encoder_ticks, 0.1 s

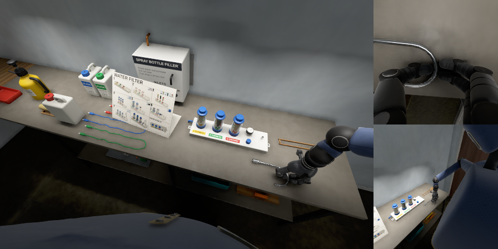R joints 88 61 -125 117 -57 -17 -131, 542 -400 2, 0 0 -100, 5 -100 0, 12, tips 0 -18 158, 15 17 160, -15 17 160. Torso joints 802. Base. Camera 126 13 830, 58 17 -79, 28 -96 -1
3045,2743,625,3384,1402,1850,556,12,0,-18,158,15,17,160,-15,17,160,802,0,0,2048

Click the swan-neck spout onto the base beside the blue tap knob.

3042,2742,624,3382,1405,1850,554,6,0,-15,158,15,13,160,-15,12,160,801,0,0,2048
